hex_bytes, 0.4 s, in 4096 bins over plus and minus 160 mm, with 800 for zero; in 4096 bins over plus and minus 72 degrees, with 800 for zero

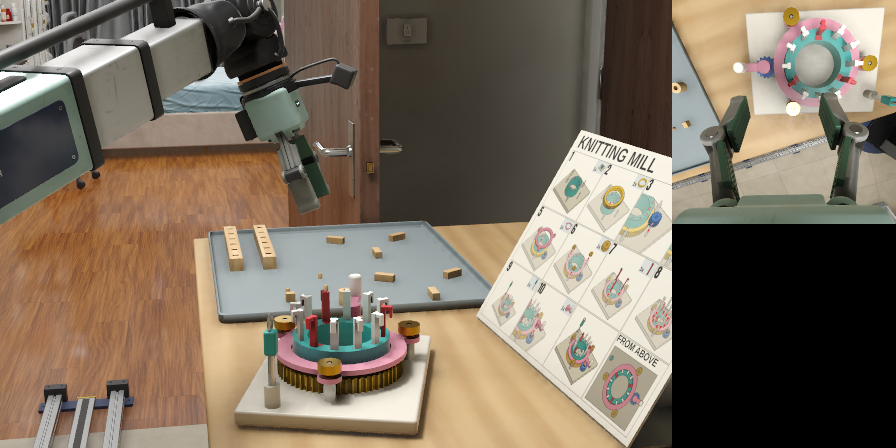R -31 259 1170, 37 93 -5, -15 0 -99, 64. Base. Camera 479, 0 24 97, 100 1 0

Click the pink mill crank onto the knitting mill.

done
